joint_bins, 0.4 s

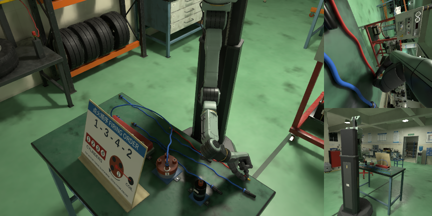R joints -20 35 57 52 -101 -149, 575 371 818, 20 61 -76, -95 31 1, 1, tips 19 41 148, 21 71 150, 8 53 77, -13 50 68. Torso joints 623. Base. Camera 1470 389 1920, -68 -35 -64, -45 90 -1

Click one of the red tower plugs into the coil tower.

129 135 143 137 110 158 0 127 120 133 126 137 133 128 129 127 127 130 126 128 128 128 128
